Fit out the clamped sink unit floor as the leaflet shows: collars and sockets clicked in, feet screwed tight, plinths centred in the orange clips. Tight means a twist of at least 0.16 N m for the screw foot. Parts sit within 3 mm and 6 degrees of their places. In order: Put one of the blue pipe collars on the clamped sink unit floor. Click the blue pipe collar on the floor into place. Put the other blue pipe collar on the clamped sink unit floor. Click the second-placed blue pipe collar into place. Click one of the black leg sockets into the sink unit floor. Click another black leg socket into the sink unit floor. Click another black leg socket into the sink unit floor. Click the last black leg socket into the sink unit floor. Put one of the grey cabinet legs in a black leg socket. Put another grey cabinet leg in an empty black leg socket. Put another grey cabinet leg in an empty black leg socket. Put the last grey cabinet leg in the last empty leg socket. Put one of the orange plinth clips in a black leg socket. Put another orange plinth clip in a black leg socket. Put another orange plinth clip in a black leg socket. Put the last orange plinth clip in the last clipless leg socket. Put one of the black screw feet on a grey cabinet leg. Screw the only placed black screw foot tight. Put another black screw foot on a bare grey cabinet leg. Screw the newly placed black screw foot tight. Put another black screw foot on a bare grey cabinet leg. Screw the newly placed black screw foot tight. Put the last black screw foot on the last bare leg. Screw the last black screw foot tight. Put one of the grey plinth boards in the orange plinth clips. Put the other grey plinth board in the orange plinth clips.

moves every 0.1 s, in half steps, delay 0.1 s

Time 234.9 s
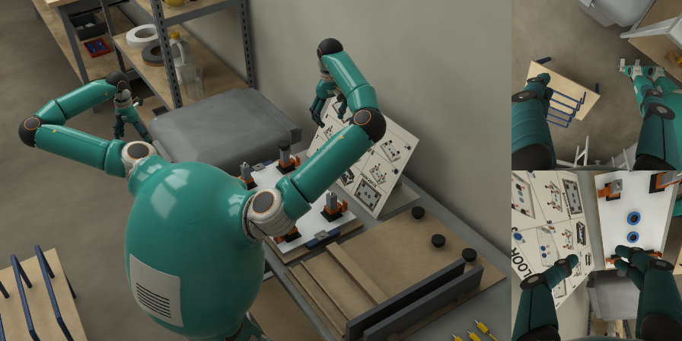C540 R542744599500600500410500455053t500464645i512534646m488534647e555704526 L368770631500600500584500446126t500575645i512426647m488426647e314719580

R601502427499470498500
R604500430499470498500
R607502433497470499500e516512443
R609502439498472501500e510510453
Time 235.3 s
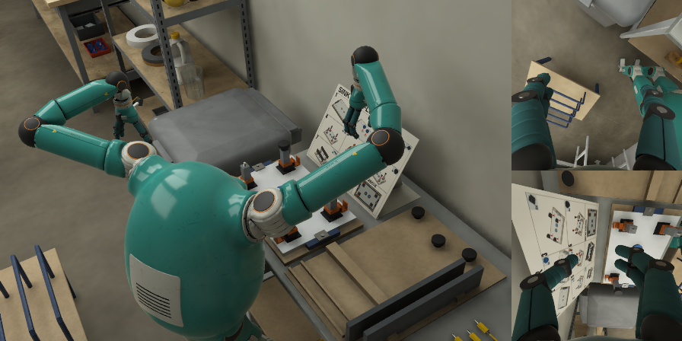C540 R561744585500600499421500439053t500464645i512534646m488535647e560707514 L368770631500600500584500446126t500575645i512426647m488426647e314719580

R613502446500472500500
R615510454499470498500
R605536461499472498500
R589568470499478498500
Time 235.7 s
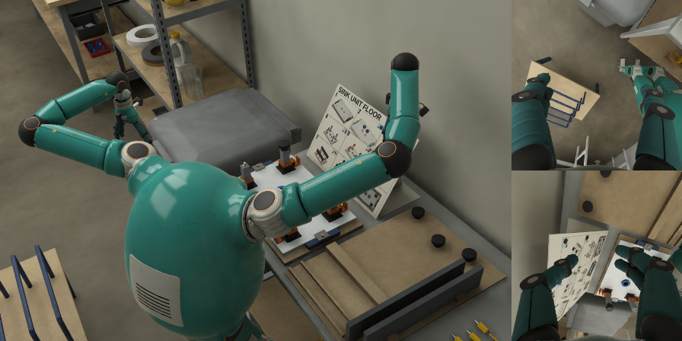C540 R586745573500600499436499423053t500464645i512534646m488535647e563710506 L368770631500600500584500446126t500575645i512426647m488426647e314719580

R567596479499484498500
R544610486499490498500
R525620492499494498500
R515624495501496497500e509532482
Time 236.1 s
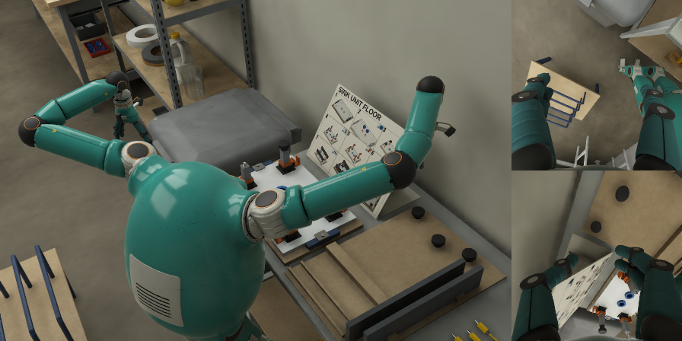C540 R601765568500600498446498416053t500464645i512534646m488535647e566718504 L368770631500600500584500446126t500575645i512426647m488426647e314719580

R508626498e509534489
R502622499
R500610500
R500588500
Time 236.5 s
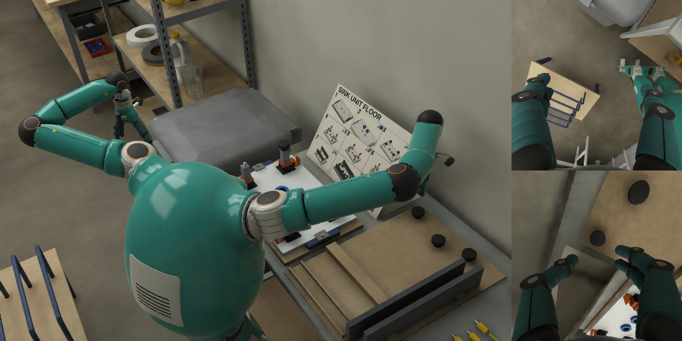C540 R603792567501600498448499415053t500464645i512534646m488535647e568727502 L368770631500600500584500446126t500575645i512426647m488426647e314719580

R500560500
R500538500
R500518500500500500500
hold
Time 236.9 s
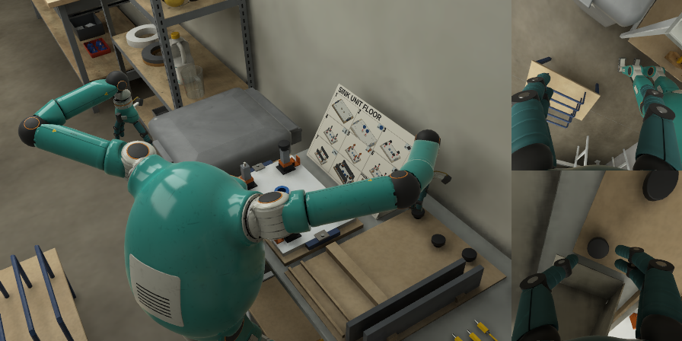C540 R603807567501600499448499415053t500464645i512534646m488535647e569732503 L368770631500600500584500446126t500575645i512426647m488426647e314719580

hold
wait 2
R500508500
R500518500
R500530500
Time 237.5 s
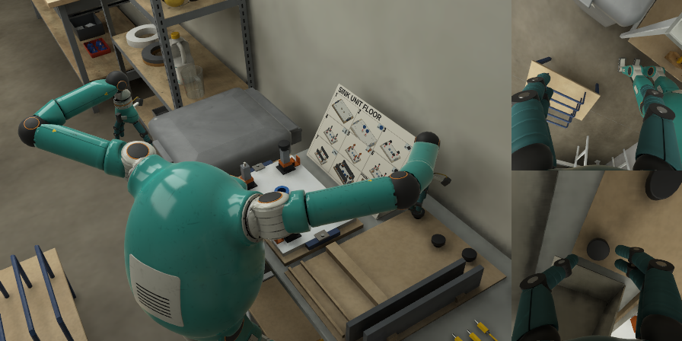C540 R603808567501600498448499415053t500464645i512534646m488535647e569733503 L368770631500600500584500446126t500575645i512426647m488426647e314719580

R498536501
R498534501
R500524500
R500512500
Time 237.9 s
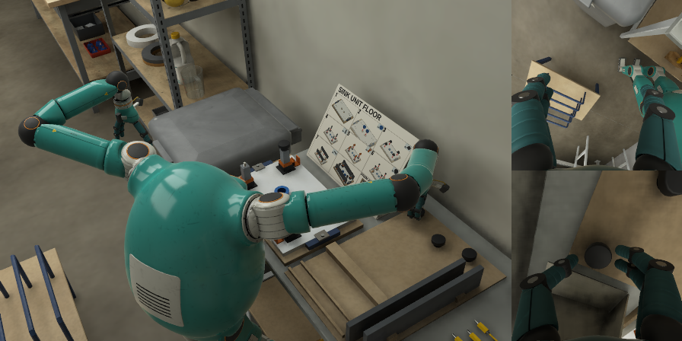C540 R603815567501600498448499415053t500464645i512534646m488535647e569736504 L368770631500600500584500446126t500575645i512426647m488426647e314719580

hold
R500500500
hold
Rt500504500i500496500m500496500
Rt500512500i500488500m500488500
Ri500488500m500488500
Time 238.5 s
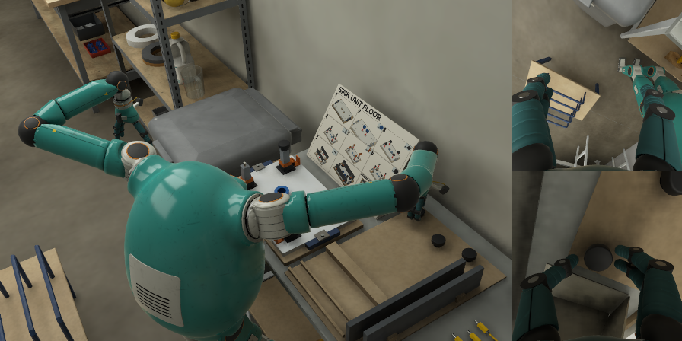C540 R603816567501600498448499415050t500466645i512533646m488533647e569736504 L368770631500600500584500446126t500575645i512426647m488426647e314719580

Rt500502500i500499500m500499500
Rt500505499i500496499m500495499
Rt500513496i500491497m500490497
Rt500520493i500484495m500484495
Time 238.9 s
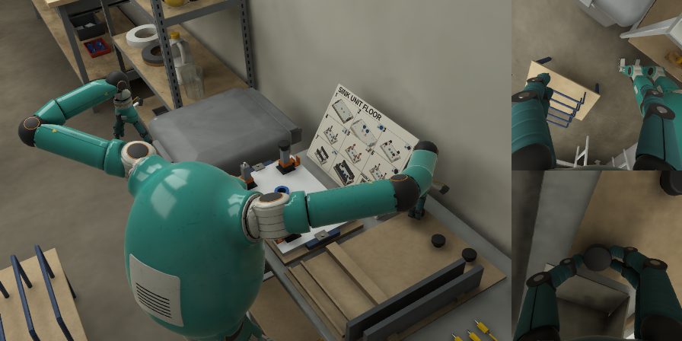C540 R603816567501600498448499415034t500474645i512525646m488525647e569736504 L368770631500600500584500446126t500575645i512426647m488426647e314719580

Ri500485496
Rt500518494m500485496
hold
hold
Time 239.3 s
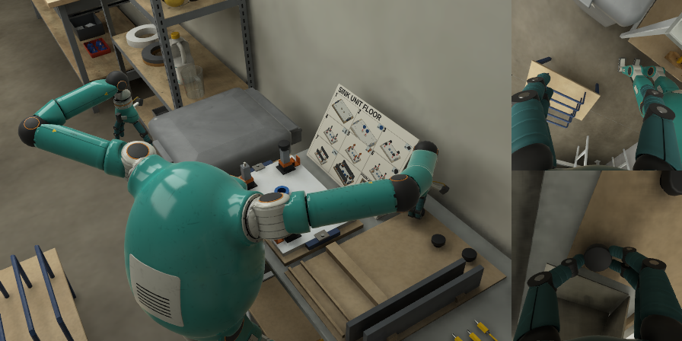C540 R603816567501600498448499415032t500475645i512524646m488524646e569736504 L368770631500600500584500446126t500575645i512426647m488426647e314719580

R500486500
R500470500
R500442500
R500416500
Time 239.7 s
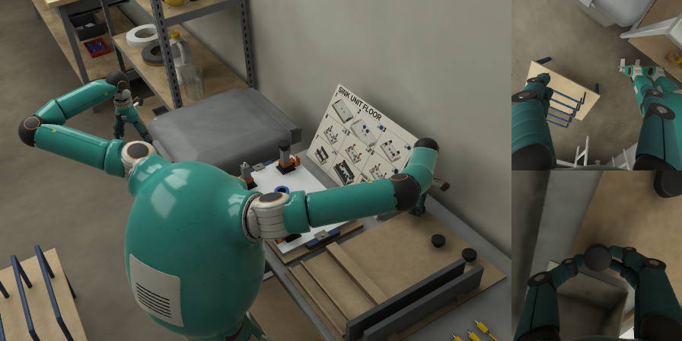C540 R603812567501600498448499415032t500475645i512524646m488524646e569735503 L368770631500600500584500446126t500575645i512426647m488426647e314719580

R498390501e493454492
R497376499e492452494
R497370499e491456499
R496370499500498500500e491460505
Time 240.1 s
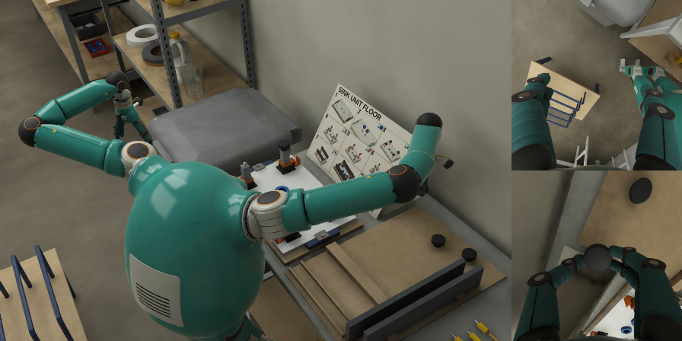C540 R603787567501600499448500415032t500475645i512524646m488524646e568726501 L368770631500600500584500446126t500575645i512426647m488426647e314719580

R486372502500494500500e488456508
R472374505498492501500
R450386507498486501500
R426402511498478501500
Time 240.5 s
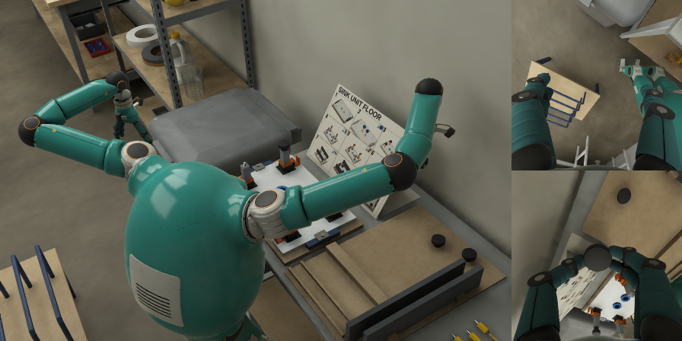C540 R598759567501600499452499412032t500475645i512524646m488524646e565717502 L368770631499600500584500446126t500575645i512426647m488426647e314719580

R402432514501470502500
R384464517501464502500
R374488520498460501500
R370498526498460501500
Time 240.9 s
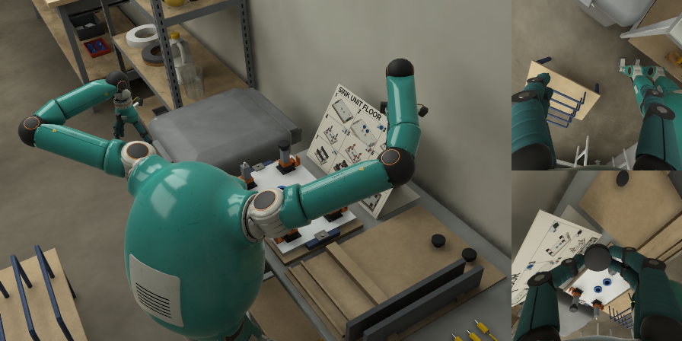C540 R576747570501600499474499403032t500475645i512524646m488524646e563711501 L368770631499600500584500446126t500575645i512426647m488426647e314719581

R372502532499460503500e493484523
R373502537499460504500
R373502544501460504500
R376504547501460502500
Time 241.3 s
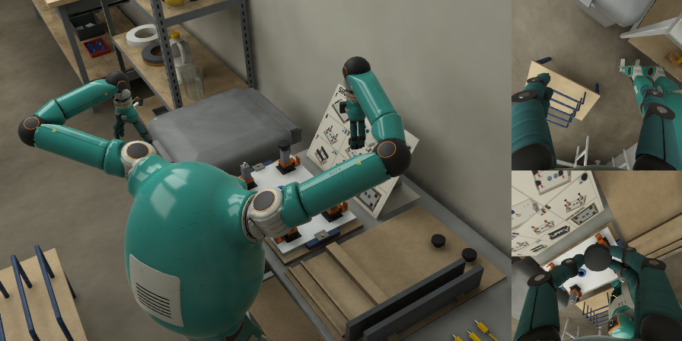C540 R548746577501600499504499400032t500475645i512524646m488524646e562708506 L368770631500600500584500446126t500575645i512426647m488426647e314719580

R378502551501460502500
R378502553501460502500e469480583
R380502552499460503500
R380500552501460502500
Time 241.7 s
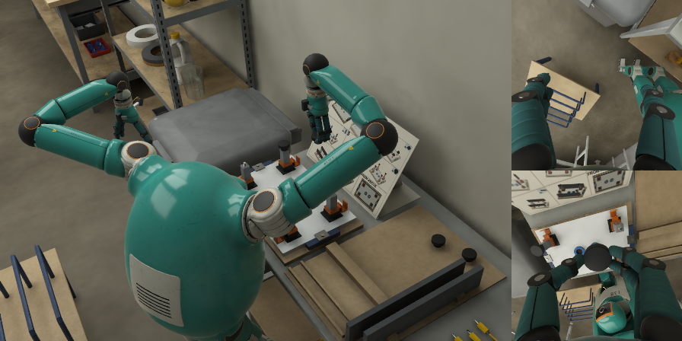C540 R522747588501600499534499406032t500475645i512524646m488524646e557705522 L368770631499600500584500446126t500575645i512426647m488426647e314719581

R380500552501460502500
R380502552500460500500
R380506552500460500500
R382512551501460502500e424496580
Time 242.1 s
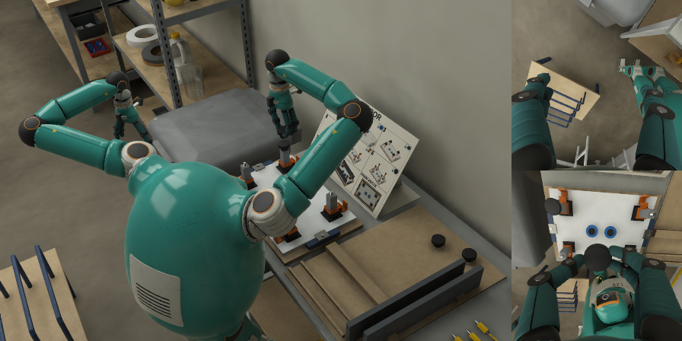C540 R495747599501600499561498421032t500475645i512524646m488524646e545703543 L368770631499600500584500446126t500575645i512426647m488426647e314719580

R386530550501462502500
R395550545503466501500
R414580539503472501500
R434598531503478501500
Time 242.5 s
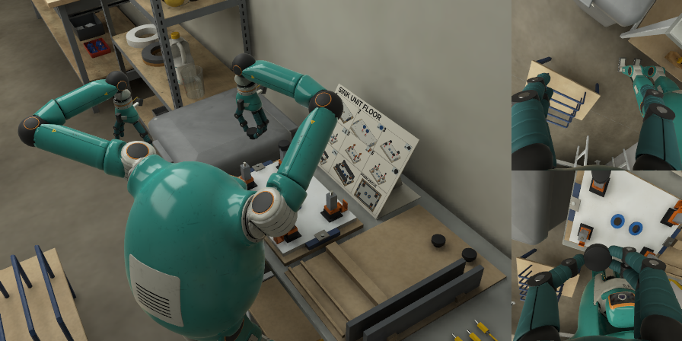C540 R471756609501600499580499440032t500475645i512524646m488524646e528705560 L368770631499600500584500446126t500575645i512426647m488426647e314719581

R460602519501486502500
R480592508500492500500
R493566504
R498542501
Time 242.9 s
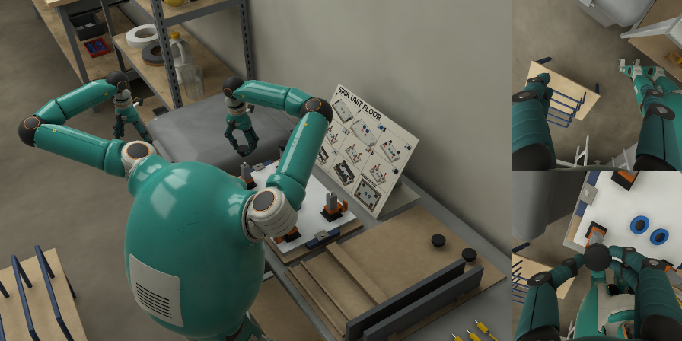C540 R463776613501600499586498448032t500475645i512524646m488524646e522715568 L368770631499600500584500446126t500575645i512426647m488426647e314719580

R500520500
R500510500
R500506500
hold
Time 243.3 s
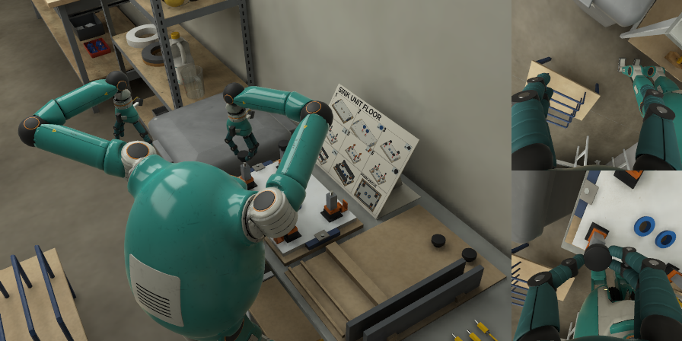C540 R463780613501600499585499448032t500475645i512524646m488524646e522719569 L368770631500600500584500446126t500575645i512426647m488426647e314719580

hold
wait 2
R501506502501500502500
R501512504499500503500
R503514501
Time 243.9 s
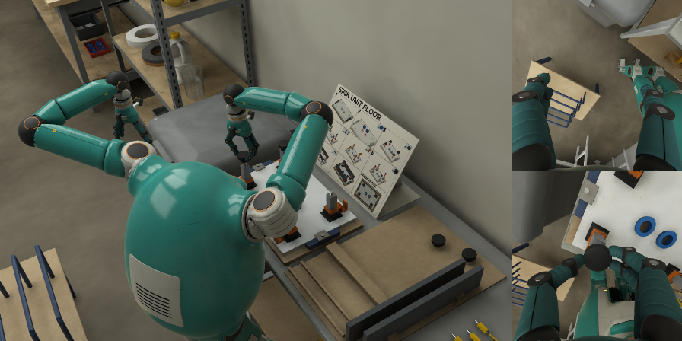C540 R463781613500600499585500448032t500475645i512524646m488524646e523719569 L368770631500600500584500446126t500575645i512426647m488426647e314719580

R500510500
R500508500
R500508500
R500508500
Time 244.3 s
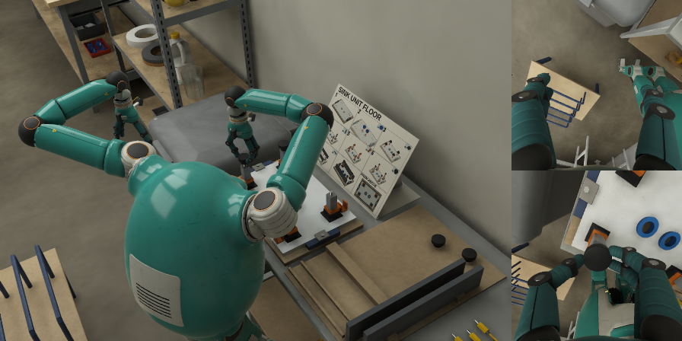C540 R463784613500600498585500448032t500475645i512524646m488524646e523721570 L368770631500600500584500446126t500575645i512426647m488426647e314719580

R500506500
hold
hold
hold
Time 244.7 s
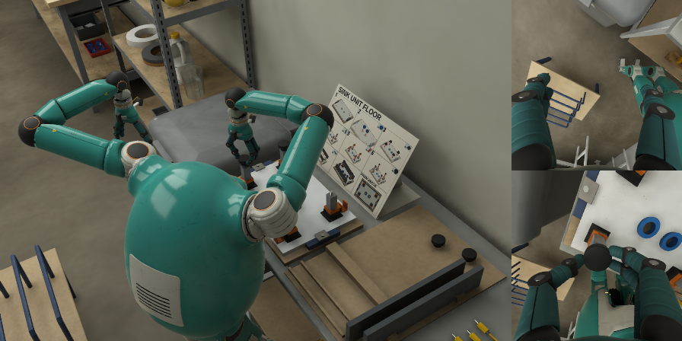C540 R463785613500600498585500448032t500475645i512524646m488524646e523721570 L368770631500600500584500446126t500575645i512426647m488426647e314719580

R500504500
R500508500
hold
R500506500500506500500
R500506500500546500500
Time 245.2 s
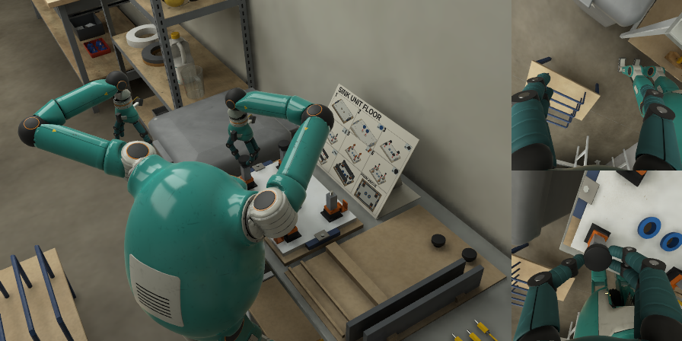C540 R463785613500600499585500448032t500475645i512524646m488524646e523722570 L368770631500600500584500446126t500575645i512426647m488426647e314719580

R500504500500588500500
R503504501499606498500e494478495
R503506501499610498500
R502506499500612500500
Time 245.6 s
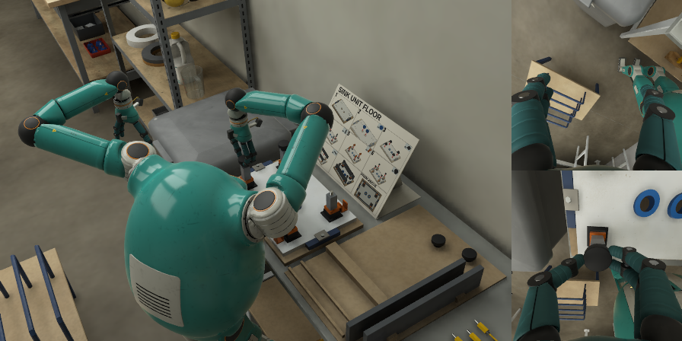C540 R463785614500600499548499412032t500475645i512524646m488524646e523719569 L368770631499600500584500446126t500575645i512426647m488426647e314719581

R502504499502614499500
R504504499500614500500
R502506499500612500500
R502504499500612500500
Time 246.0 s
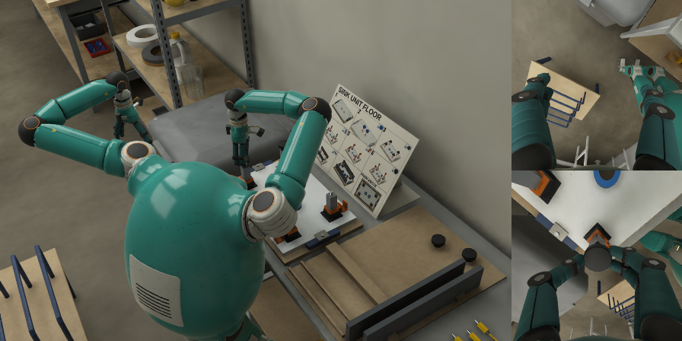C540 R464786613500600500458500409032t500475645i512524646m488524646e521713568 L368770631499600500584500446126t500575645i512426647m488426647e314719581

R502504499500612500500e490472495
R502504499500612500500
R502504499500612500500
R502504499500612500500
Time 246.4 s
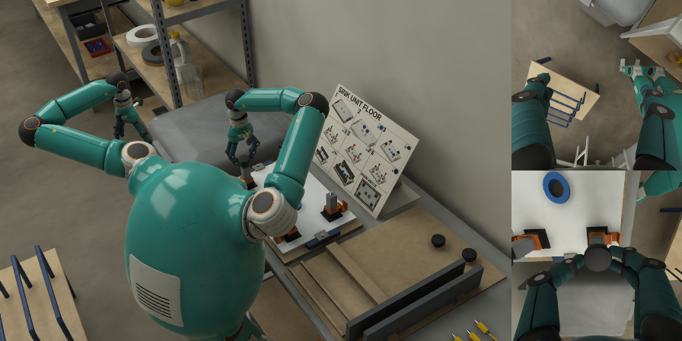C540 R464786613500600500408500460032t500475645i512524646m488524646e519709567 L368770631499600500584500446126t500575645i512426647m488426647e314719581

R502506499501604502500t500513496i500489497m500489497
R502506499500566500500t500505499i500496499m500496499
R502504499498526501500t500499500i500501500m500501500
Rt500498500i500502500m500502500
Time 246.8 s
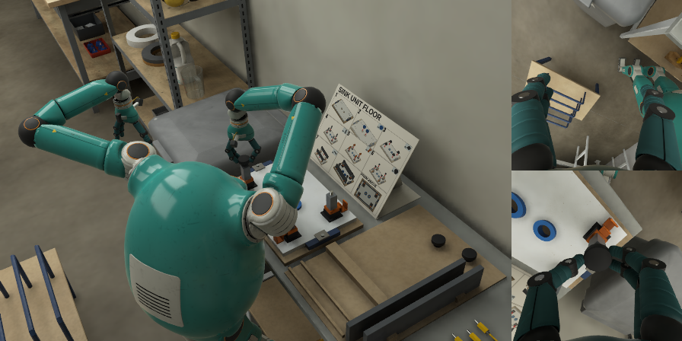C540 R464786613500600501404500527033t500474645i512525646m488525646e517704566 L368770631500600500584500446126t500575645i512426647m488426647e314719580

Rt500497500i500503500m500503500
Rt500496500i500504500m500504500
hold
Rt500499500
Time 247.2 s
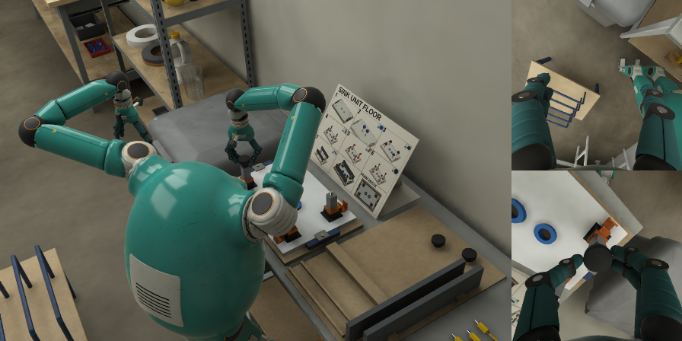C540 R464786613500600500404500529040t500471645i512528646m488528647e517704566 L368770631500600500584500446126t500575645i512426647m488426647e314719580

Rt500499500m500502500
Ri500501500
Rt500499500
Rt500499501
hold
R500500500500492500500
R500500500500452500500
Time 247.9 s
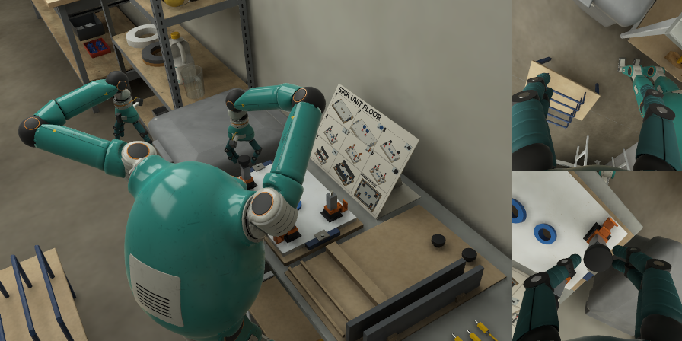C540 R464786613500600500404500529045t500468646i512530646m488531647e517704566 L368770631500600500584500446126t500575645i512426647m488426647e314719580

R500500500502408499500
R501502502501388497500
R501502502499384498500
R498500501500382500500
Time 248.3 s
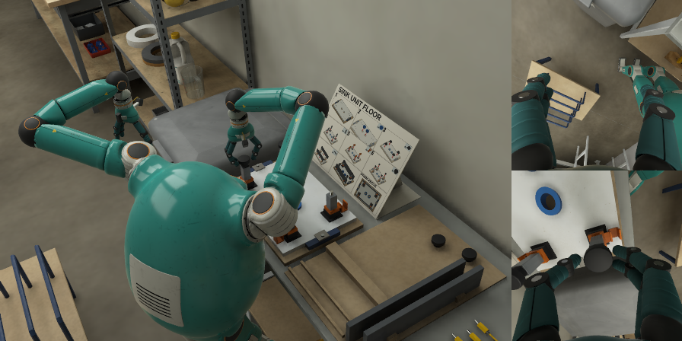C540 R464786613500600500407500463045t500468646i512530646m488531647e519708567 L368770631500600500584500446126t500575645i512426647m488426647e314719580

R498500501500382500500
R500500500500384500500e506518505
R498500501500384500500
R498500501502384499500
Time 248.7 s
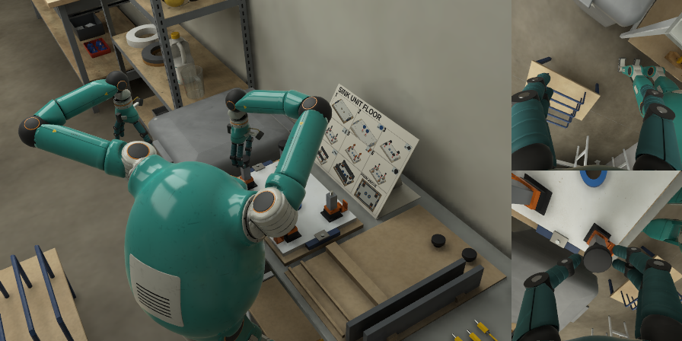C540 R464786613500600500469500405045t500468646i512530646m488531647e522714568 L368770631500600500584500446126t500575645i512426647m488426647e314719580

R498502501502382499500
R500500500501382497500
R500500500499384498500
R497500499500384500500
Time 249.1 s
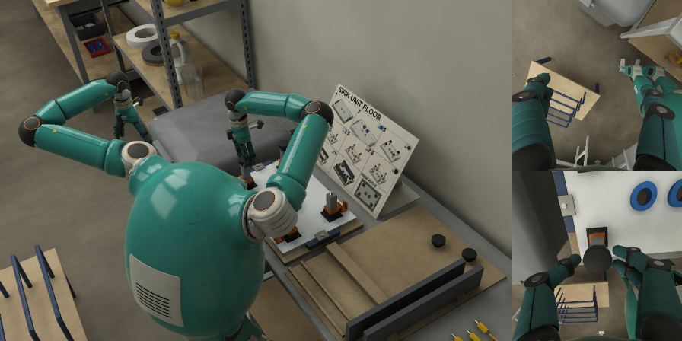C540 R463786614500600500554500416045t500468646i512530646m488531647e523719569 L368770631500600500584500446126t500575645i512426647m488426647e314719580

R499500498500382500500
R499500498500382500500
R499500498500384500500e503512501
R500500500500384500500
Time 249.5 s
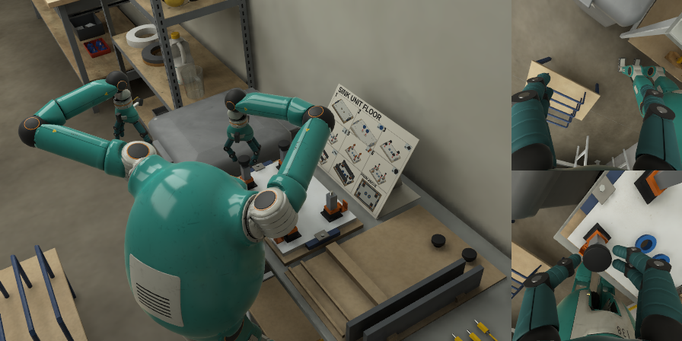C540 R463786613500600500599500487045t500468646i512530646m488531647e524723570 L368770631500600500584500446126t500575645i512426647m488426647e314719580

R501500497502382499500
R501502497502384499500
R502500499500384500500
R500500500499382498500
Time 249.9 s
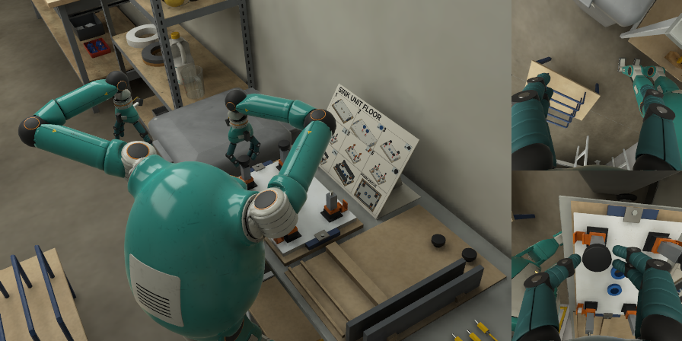C540 R463786613500600500573500568045t500468646i512530646m488531647e525726570 L368770631500600500584500446126t500575645i512426647m488426647e314719580

R500500500500382500500
R502500499500384500500
R502500499500384500500
R500500500502382499500e500504500
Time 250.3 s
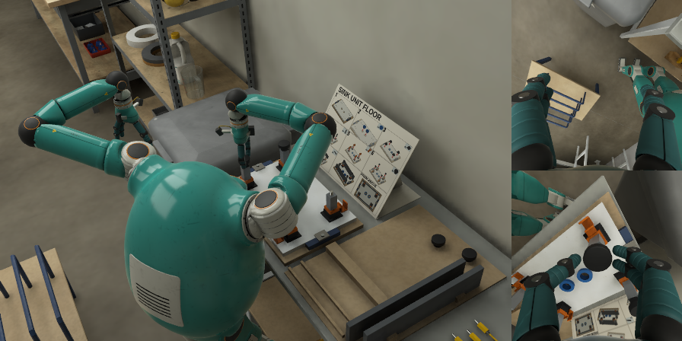C540 R464786613500600500484500599045t500468646i512530646m488531647e525730571 L368770631500600500584500446126t500575645i512426647m488426647e314719580

R501500502502390499500t500505500i500497501m500496500
R503500501499432498500i500496501m500495500
R502502499500476500500t500506500i500495500m500495500
R500500500500496500500t500506500i500494500m500495500
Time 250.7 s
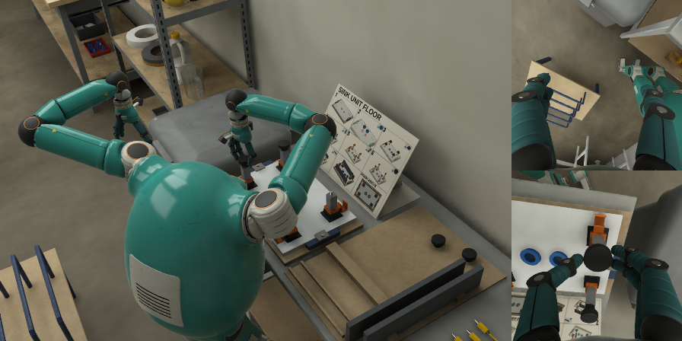C540 R464786613500600500436500577037t500473646i512527647m488527647e525731571 L368770631500600500584500446126t500575645i512426647m488426647e314719580

Rt500501500i500498500m500495500
Rt500503499i500497499m500498499
Rt500510497i500493498m500494498
Rt500516495i500489497m500491497
R500500500500508500500t500517494i500488497m500489497
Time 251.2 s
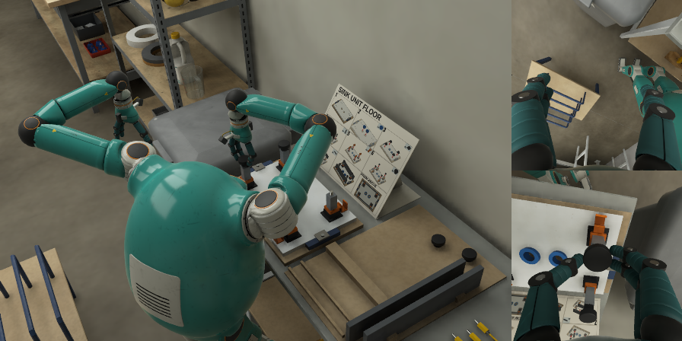C540 R464786613500600500436500577035t500474646i512526647m488525646e525731571 L368770631500600500584500446126t500575645i512426647m488426647e314719580

R500498500500550500500i500487496m500488497
R497498499500594500500
R497500499500614500500
R500500500500618500500
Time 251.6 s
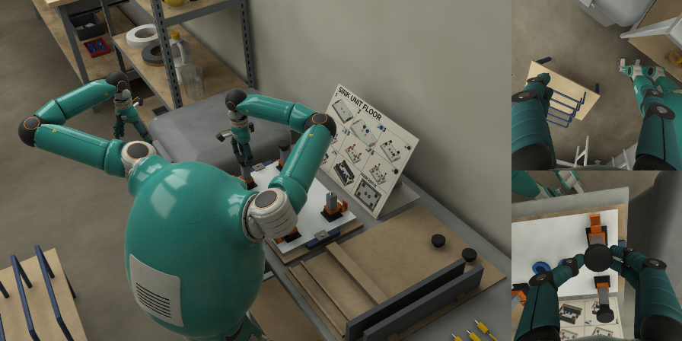C540 R463786613500600500478500598033t500475645i512526647m488525646e525729571 L368770631500600500584500446126t500575645i512426647m488426647e314719580

R500500500501620502500
R498500501501620502500
R498500501500620500500
R499500503498620501500e496480499
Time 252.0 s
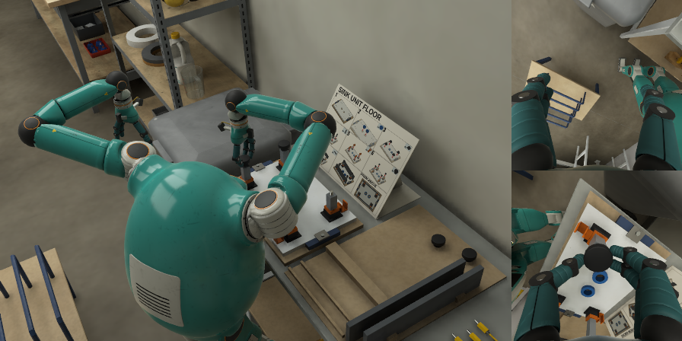C540 R463786613500600500553500585033t500475645i512526647m488525646e525728571 L368770631500600500584500446126t500575645i512426647m488426647e314719580

R499500503500620500500
R501500502500618500500
R500498500501618502500
R501498502501620502500
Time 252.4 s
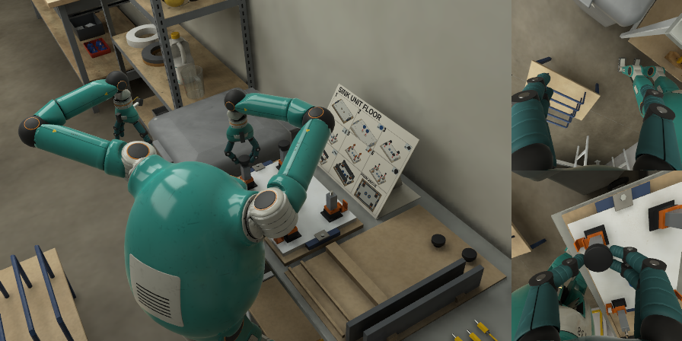C540 R463786613500600500599500512033t500475645i512526647m488525646e524724570 L368770631500600500584500446126t500575645i512426647m488426647e314719580

R501500502500620500500
R501500502500620500500
R501500502500618500500
R501500502500618500500e494476495
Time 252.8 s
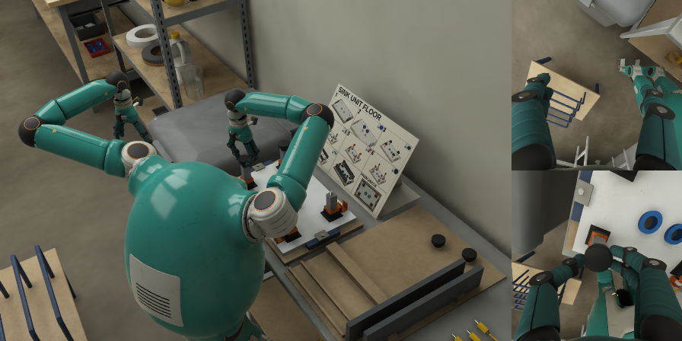C540 R463786613500600500572500430033t500475645i512526647m488525646e523721570 L368770631500600500584500446126t500575645i512426647m488426647e314719580

R503500501500620500500
R502500499501620502500
R502500499501620502500
R502500499501618502500
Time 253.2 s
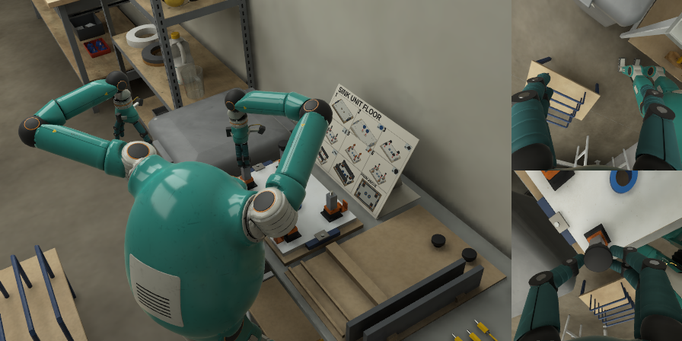C540 R463786614500600500480500402033t500475645i512526647m488525646e522715569 L368770631500600500584500446126t500575645i512426647m488426647e314719580

R502500499500618500500
R502500499498620501500e486470494
R500500500498620501500
R500498500500618500500
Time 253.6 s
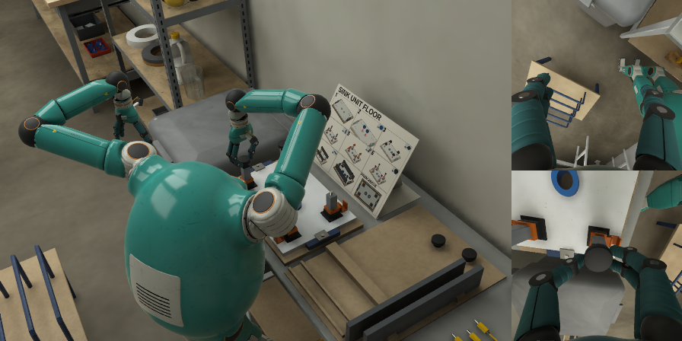C540 R464786613500600500417500445033t500475645i512526647m488525646e520711568 L368770631500600500584500446126t500575645i512426647m488426647e314719580

R499500498500618500500
R499500498500612500500t500512497i500490498m500491498
R499500498500570500500t500504499i500497499m500497499
Rt500499500i500501500m500501500
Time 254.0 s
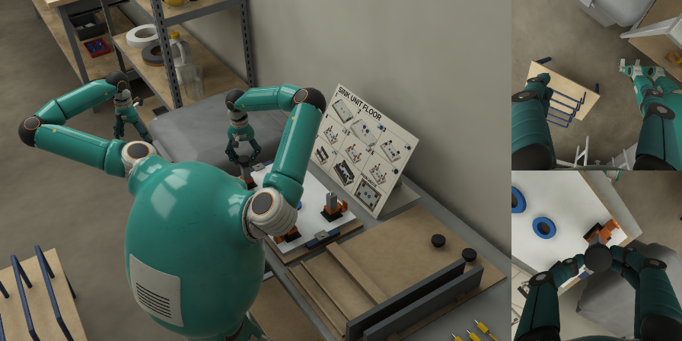C540 R464786613500600500406500534033t500475645i512526647m488525646e516704566 L368770631500600500584500446126t500575645i512426647m488426647e314719580

R500500500500504500500t500498500i500502500m500502500
Rt500497500i500503500m500503500
Rt500496500i500504500m500504500
Rt500495500i500504500m500504500
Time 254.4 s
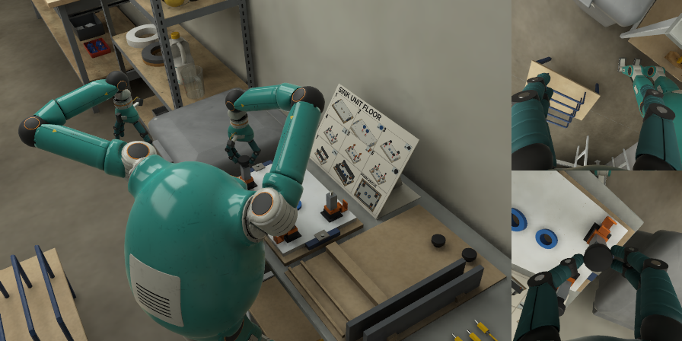C540 R464786613500600500408500539038t500473646i512528647m488527646e516704566 L368770631500600500584500446126t500575645i512426647m488426647e314719580

Ri500502500
hold
hold
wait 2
R500500500500450500500
